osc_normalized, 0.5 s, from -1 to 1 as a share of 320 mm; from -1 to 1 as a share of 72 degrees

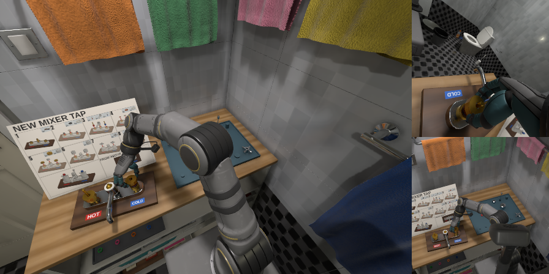R 425 224 97, 0 0 -100, -47 88 0, 33, tips 13 15 105, 20 61 105, 5 60 105. Base. Camera 13 122 624, 65 -32 -69, -45 -90 0

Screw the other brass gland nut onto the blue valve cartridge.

[-0.001, -0.001, -0.042, 0.000, 0.000, 0.000, 0.56, 0.000, 0.000, 0.000, 0.000, 0.000, 0.000, 0.000, 0.000, 0.000, 0.000, 0.000, 0.000]
